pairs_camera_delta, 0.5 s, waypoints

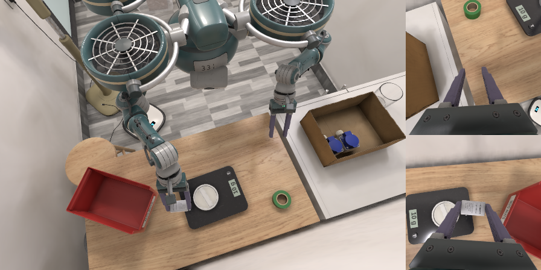R -78 228 709, 9 77 64, -99 10 1, 57. L 281 -5 828, 6 82 58, -100 5 4, 40. Camera 838, -6 -38 -92

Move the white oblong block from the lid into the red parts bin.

R: position x=-181 y=+20 z=+4 rotation rx=+2.0 ry=+8.2 rz=+19.3 grip=-6 | L: position x=+0 y=+0 z=+0
